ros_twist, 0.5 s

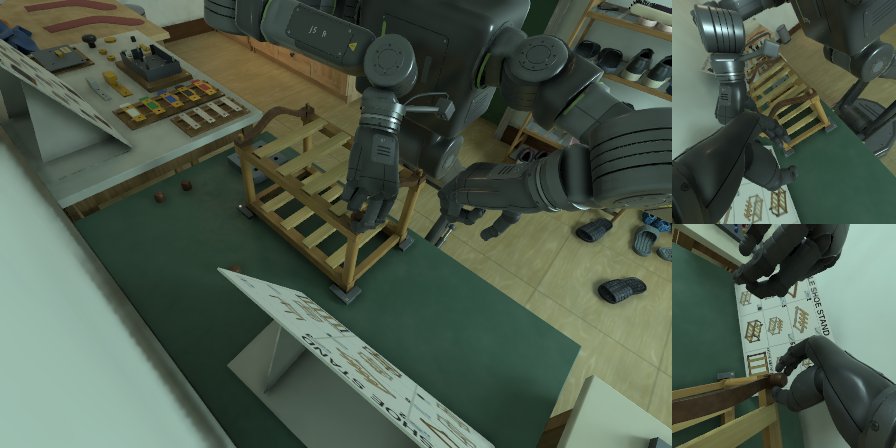R 397 164 230, 21 -17 -96, 63 77 0, 22, tips 14 26 124, 24 63 126, 6 65 125, -10 43 56, -22 42 51. L 319 307 273, -9 0 -100, 2 100 0, 36, tips 15 -21 124, 24 -72 126, 7 -72 125, -10 -40 66, -21 -39 60. Base. Camera 712 376 635, -51 -42 -75, -69 72 7

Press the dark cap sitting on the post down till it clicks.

right_twist: {linear: {x: 0.012, y: 0.013, z: 0.041}, angular: {x: 0.24, y: 0.28, z: 0.00}}
right_gripper: {position: 0.035}
right_thumb: {thumb_x: 0.002, thumb_y: -0.009, thumb_z: 0.000}
right_index: {index_x: 0.000, index_y: 0.015, index_z: 0.000}
right_middle: {middle_x: 0.000, middle_y: 0.011, middle_z: 0.000}
right_ring: {ring_x: 0.000, ring_y: -0.004, ring_z: 0.015}
right_little: {little_x: 0.001, little_y: -0.004, little_z: 0.012}
left_twist: {linear: {x: 0.000, y: 0.000, z: 0.000}, angular: {x: 0.00, y: 0.00, z: 0.00}}
left_gripper: {position: 0.035}
left_thumb: {thumb_x: 0.000, thumb_y: 0.000, thumb_z: 0.000}
left_index: {index_x: 0.000, index_y: 0.000, index_z: 0.000}
left_middle: {middle_x: 0.000, middle_y: 0.000, middle_z: 0.000}
left_ring: {ring_x: 0.000, ring_y: 0.000, ring_z: 0.000}
left_little: {little_x: 0.000, little_y: 0.000, little_z: 0.000}
cmd_vel: {linear: {x: 0.000, y: 0.000}, angular: {z: 0.000}}
